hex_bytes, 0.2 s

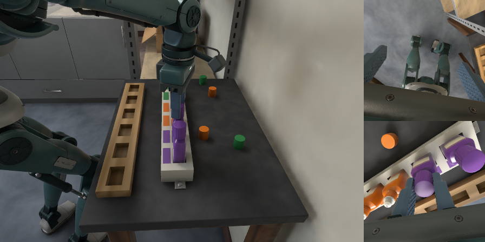R -1 295 436, 0 100 0, -26 0 -97, 26. L -421 -19 1007, 0 100 0, 83 0 -56, 110. Base. Camera 420, 2 60 80, 100 -3 0

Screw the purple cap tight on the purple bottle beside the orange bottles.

8028088047FF800CE8D71800800800800800800000800800800
